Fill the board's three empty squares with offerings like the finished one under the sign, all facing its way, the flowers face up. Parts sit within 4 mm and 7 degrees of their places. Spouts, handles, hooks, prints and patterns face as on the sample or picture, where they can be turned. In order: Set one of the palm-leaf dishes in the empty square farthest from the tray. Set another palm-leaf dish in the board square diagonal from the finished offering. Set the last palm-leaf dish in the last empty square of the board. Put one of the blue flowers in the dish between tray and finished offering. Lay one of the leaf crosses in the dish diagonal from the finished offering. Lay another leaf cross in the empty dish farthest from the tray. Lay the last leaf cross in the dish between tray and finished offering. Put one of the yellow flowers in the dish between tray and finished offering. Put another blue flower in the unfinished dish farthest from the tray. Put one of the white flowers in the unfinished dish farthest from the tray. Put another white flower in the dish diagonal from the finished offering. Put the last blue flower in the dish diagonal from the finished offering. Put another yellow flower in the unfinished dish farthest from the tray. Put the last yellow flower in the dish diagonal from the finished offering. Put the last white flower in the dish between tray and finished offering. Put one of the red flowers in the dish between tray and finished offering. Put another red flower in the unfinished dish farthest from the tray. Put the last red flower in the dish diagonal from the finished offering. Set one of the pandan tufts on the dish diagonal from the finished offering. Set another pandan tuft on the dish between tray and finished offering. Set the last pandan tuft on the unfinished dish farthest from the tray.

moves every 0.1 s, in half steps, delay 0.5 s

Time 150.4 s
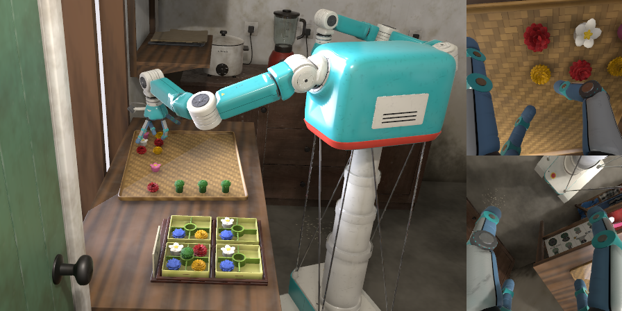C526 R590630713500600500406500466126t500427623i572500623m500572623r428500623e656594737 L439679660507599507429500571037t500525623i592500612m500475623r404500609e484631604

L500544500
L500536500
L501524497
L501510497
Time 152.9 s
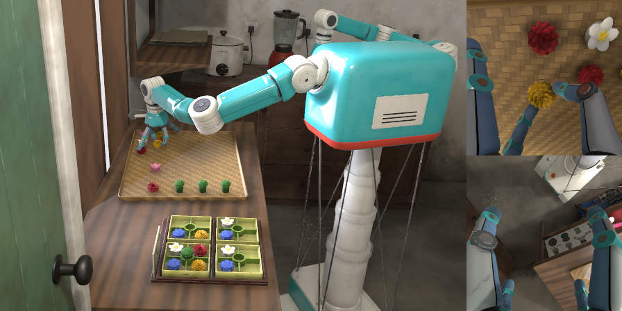C526 R590630713500600500406500466126t500427623i572500623m500572623r428500623e656594737 L440684657506600507427499568030t500523623i590500614m500480623r406500611e486634602

L548500398499472498500
L547500401499474498500
L547500401499474498500
L549500400499472498500
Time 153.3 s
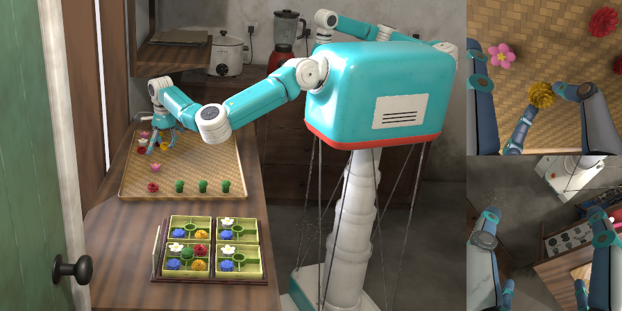C526 R590630712500600500406500466126t500427623i572500623m500572623r428500623e656594737 L449679638505599509416499554030t500523623i590500614m500480623r407500611e492633581

L549500400500472500500e587504438
L547500401500474500500t500497499i502500498
L547500401499474498500
L546498403499474498500
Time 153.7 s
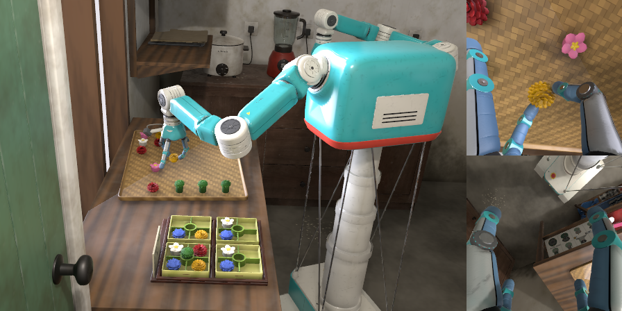C526 R590630712500600500406500466126t500427623i572500623m500572623r428500623e656594737 L460679616503599510406499535030t500523623i590500614m500480623r407500611e506635562

L547500401500472500500
L547500401500472500500e592496477
L546500402499474498500e589518494
L547500401499474498500e583514499
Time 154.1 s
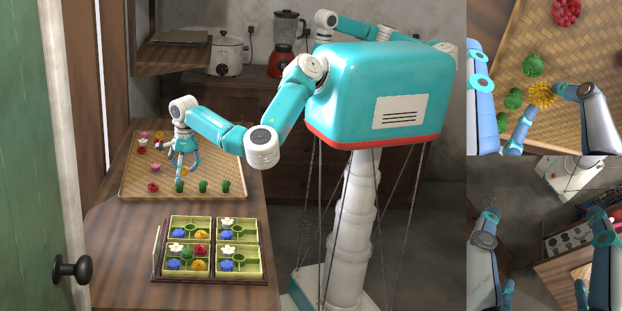C526 R590630712500600500406500466126t500427623i572500623m500572623r428500623e656594737 L471679594501599510401499515029t500522623i590500614m500480623r407500611e526635548

L547500401500472500500e579512504
L547500401500472500500e570512509
L548500402499474498500e562502506
L547500401499474498500e554504508
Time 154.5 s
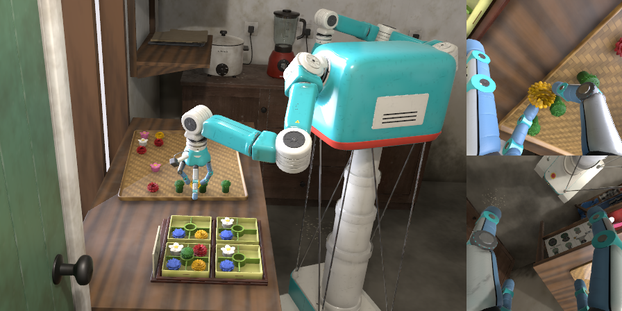C526 R590630712500600500406500466126t500427623i572500623m500572623r428500623e656594737 L481679573499599510400499494029t500522623i589500615m500480623r407500611e546633540

L547500401500472500500e544508511
L547500401500472500500e538502507
L547498401500474500500e532488501
L547498401497474499500e522496504
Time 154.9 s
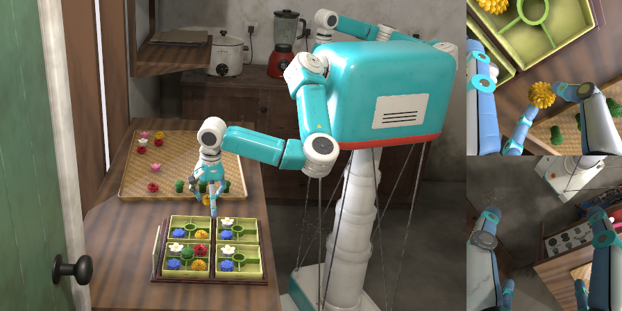C526 R590630712500600500406500466126t500427623i572500623m500572623r428500623e656594737 L491679551497599510404500473029t500522623i589500615m500480623r407500611e563636541

L546500402497472499500e509504504
L546502403500472500500e506496499
L546500403500474500500e503484492
L542502412500478500500e496480488
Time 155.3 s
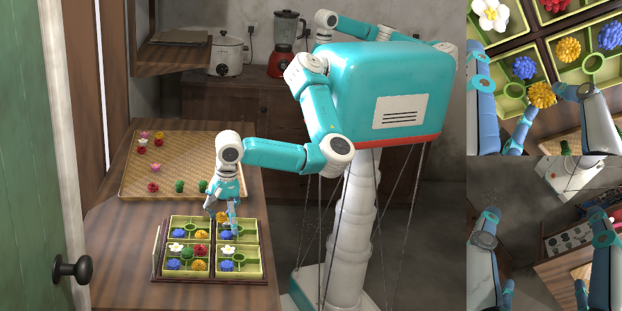C526 R590630712500600500406500466126t500427623i572500623m500572623r428500623e656594737 L502680529495599510411500454029t500522623i589500615m500480623r407500611e573636542

L533504426500484500500e487492493
L524508447497492499500e483504498
L516510467e487506500
L509504482
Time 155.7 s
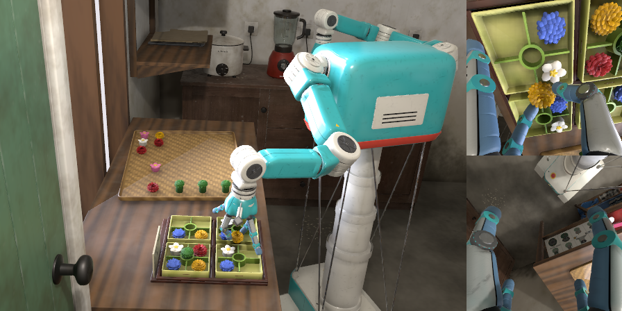C526 R590630712500600500406500466126t500427623i572500623m500572623r428500623e656594737 L513680507493599508423500437029t500522623i589500615m500480623r407500611e576635543

hold
hold
hold
hold
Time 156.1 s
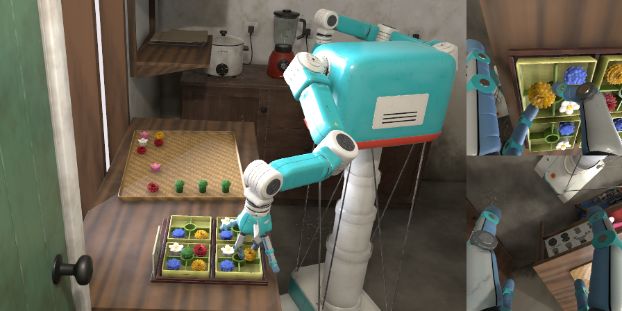C526 R590630712500600500406500466126t500427623i572500623m500572623r428500623e656594737 L519681493493599508429500429029t500522623i589500615m500480623r407500611e574633541

hold
L502504504
L505508504
L505510504
L504510503
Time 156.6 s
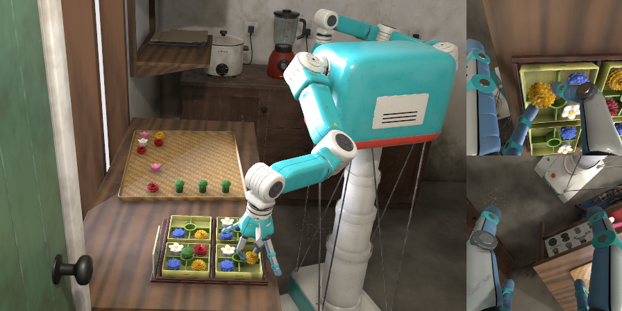C526 R590630712500600500406500466126t500427623i572500623m500572623r428500623e656594737 L520682492493599507429500429029t500522623i589500615m500480623r407500611e573633541

L503518501
L502524499
L500522500
L498516501
L500510500
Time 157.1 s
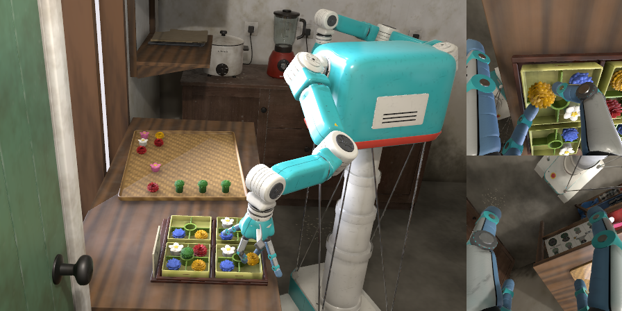C526 R590630712500600500406500466126t500427623i572500623m500572623r428500623e656594737 L521684492493600507429500429029t500522623i589500615m500480623r407500611e574634542

hold
hold
hold
hold
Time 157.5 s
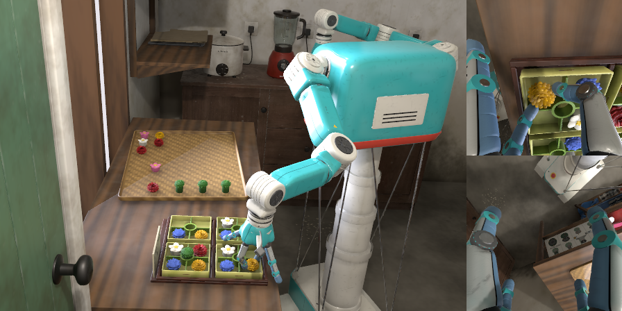C526 R590630712500600500406500466126t500427623i572500623m500572623r428500623e656594737 L521688492493600507429500430029t500522623i589500615m500480623r407500611e574636542

Li503500497m500502499
Lt500499500i501500499m500501500
Lt500501500i501500500m500499500
Lt500503500m500498500
Lt500504500m500496500
hold
Lt500501500i504500497m500496500r499500499
Li505500496m500498500r498500498
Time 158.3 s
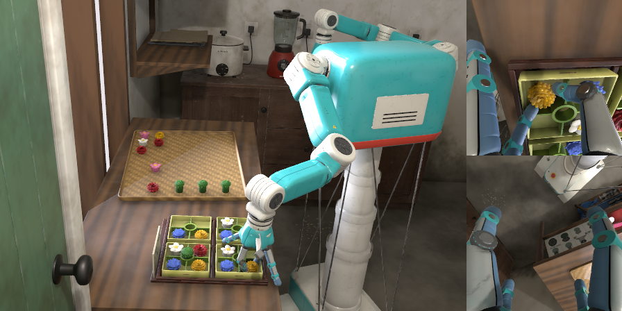C526 R590630712500600500406500466126t500427623i572500623m500572623r428500623e656594737 L521690492493600507429500429030t500522623i587500616m500480623r407500611e573636543

L500496500i505500496
L500482500
L500466500i503500498r497500497
L500448504i502500498
L495438512499502498500e509486495
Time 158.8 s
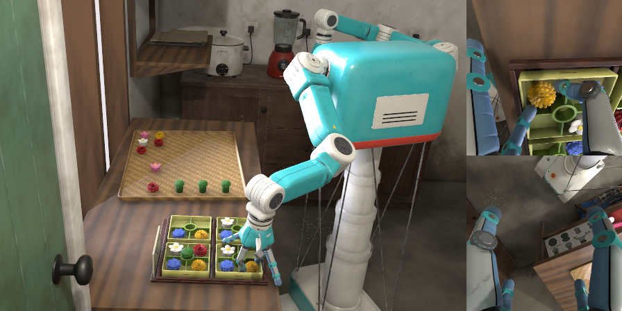C526 R590630712500600500406500466126t500427623i572500623m500572623r428500623e656594737 L521690492493600507429500429037t500526623i589500614m500476623r407500611e573636543

L487440532495506496500i502500498
L479452550495508494500i503500497
L478472557495510494500
L479490554495510494500
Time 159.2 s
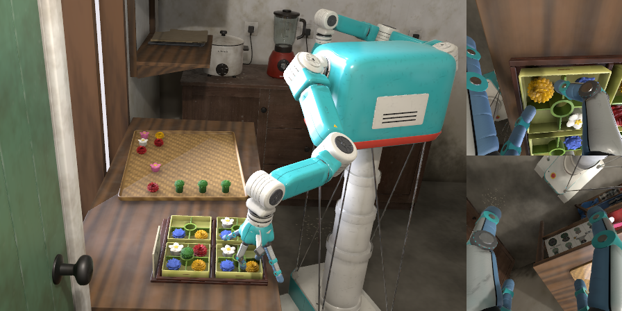C526 R590630712500600500406500466126t500427623i572500623m500572623r428500623e656594737 L521686493493599507429500429038t500526623i594500610m500475623r407500612e574635542

L483498541495506496500
L487498527496504497500e496512505
L494498514
hold
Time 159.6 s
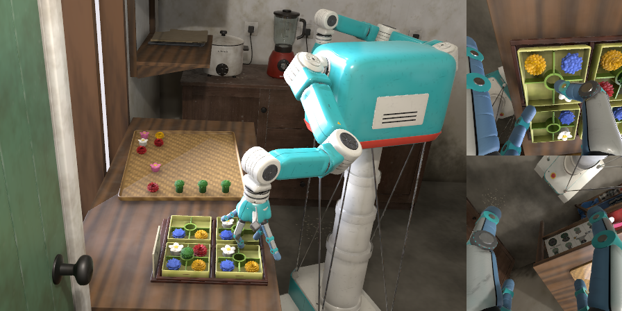C526 R590630712500600500406500466126t500427623i572500623m500572623r428500623e656594737 L518674499496600504427500432038t500526623i593500611m500475623r408500612e577632541

hold
hold
B504500500
B517500500
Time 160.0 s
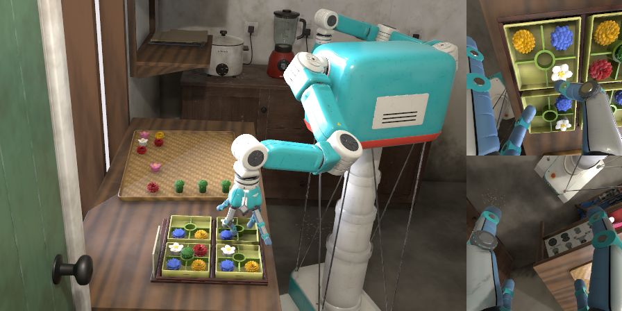C526 R590630712500600500406500466126t500427623i572500623m500572623r428500623e656594737 L514673508499600500423500436038t500526623i594500611m500475623r408500612e577634542

B531500500
B540500500
B540500500
B531500500
B515500500
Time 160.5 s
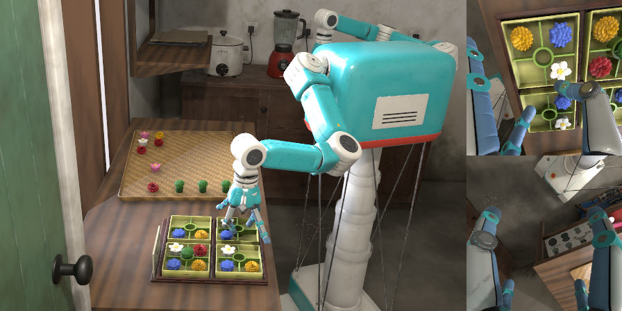C526 R590630713500600500406500466126t500427623i572500623m500572623r428500623e655594738 L514674509499600500423500436038t500526623i594500611m500475623r408500612e577635543

hold
hold
hold
hold
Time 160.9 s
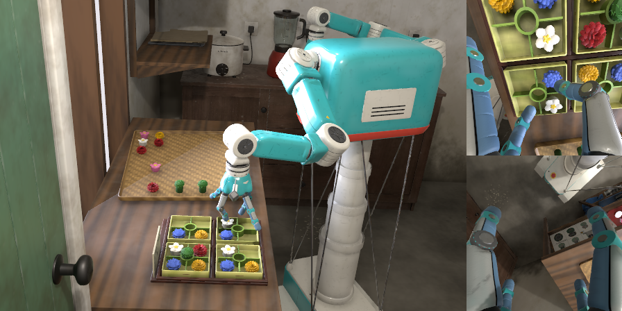C526 R585630728500600499406500466126t500427623i572500623m500572623r428500623e650594752 L508673525499600500423499436038t500526623i594500611m500475623r408500612e571635558

hold
hold
hold
hold
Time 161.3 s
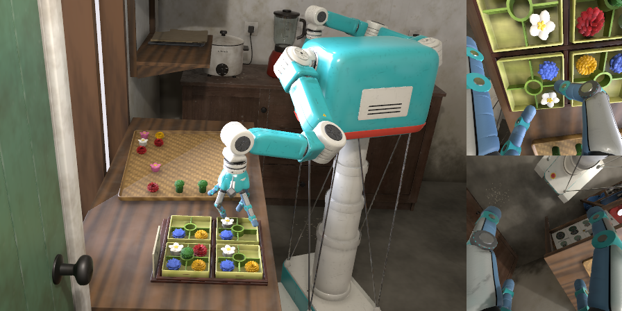C526 R584629731500600500406500466126t500427623i572500623m500572623r428500623e649594756 L508674527499600500423500436038t500526623i594500611m500475623r408500612e570635561

L492498520t500503500m500497500
L483498541t500504500m500495500
L473498561502500499500m500496500
L467498578
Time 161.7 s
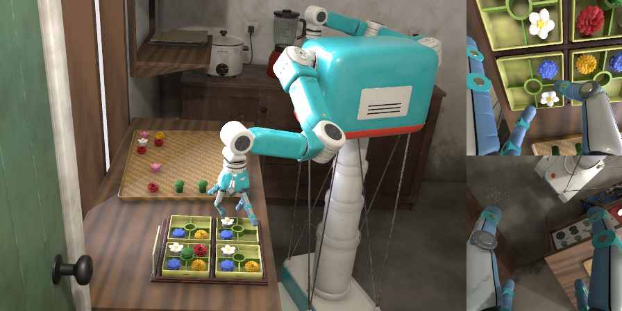C526 R584630731500600500406500466126t500427623i572500623m500572623r428500623e649594756 L507673528499600500423500436038t500526623i594500611m500475623r408500612e570635561

L461498590503498501500e478532514
L459500598e471538518
L457500599e466532513
L457500599501500502500e469512501
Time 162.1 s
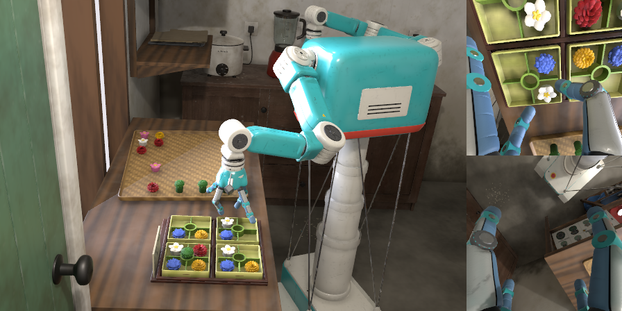C526 R584630731500600500406500466126t500427623i572500623m500572623r428500623e649594756 L506673532499600500423499436042t500528623i594500611m500473623r408500612e570636562

L457500599e463506499
L457502599503498501500e457500495
L457502599e450492490
L458502601503500501500e443496494
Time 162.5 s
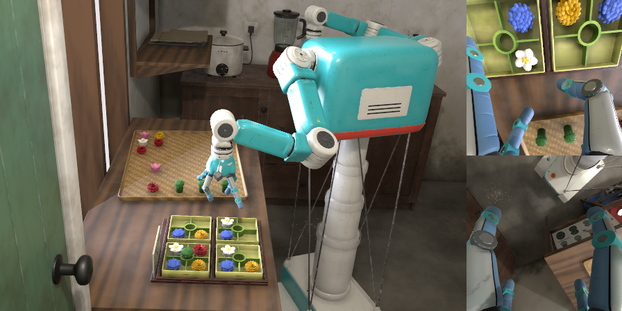C526 R584630731500600500406500466126t500427623i572500623m500572623r428500623e649594756 L497674551499600501424500435046t500530623i594500611m500471623r408500612e566642565

L458502601504500503500e434496499
L457502599e426494501
L457502599503498501500e418486502
L459502598e414492513
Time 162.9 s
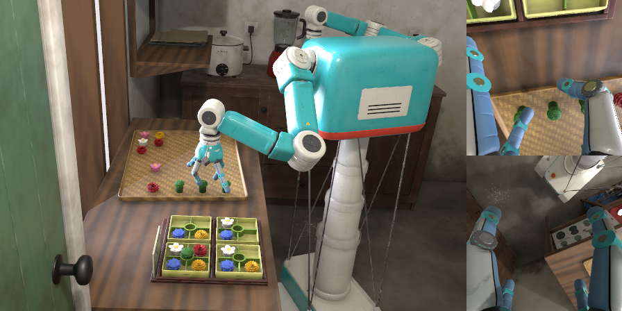C526 R584630731500600500406500466126t500427623i572500623m500572623r428500623e649594756 L488674573498600502424499435046t500530623i594500611m500471623r408500612e557644565

L459502598503498501500e411490520
L457502599e407480521
L457502599503500501500e405476530
L458502597e407472538
